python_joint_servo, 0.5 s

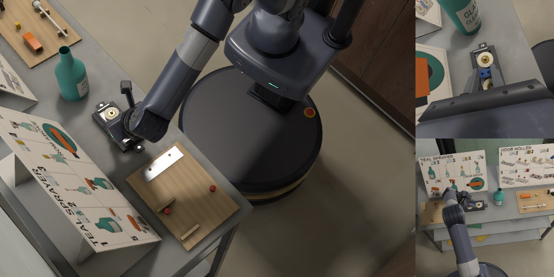R joints 3 55 74 -43 66 123, 553 -163 824, -14 -61 -78, -98 22 0, 27. Torso joints 444. Camera 985 328 1917, -43 -22 -88, -59 81 8
arm.servo_j([0.051, 0.961, 1.289, -0.743, 1.153, 2.144])
arm.gripper.move(0.027)
torso.move(0.444)

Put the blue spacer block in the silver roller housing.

arm.servo_j([0.053, 0.964, 1.292, -0.741, 1.142, 2.146])
arm.gripper.move(0.048)
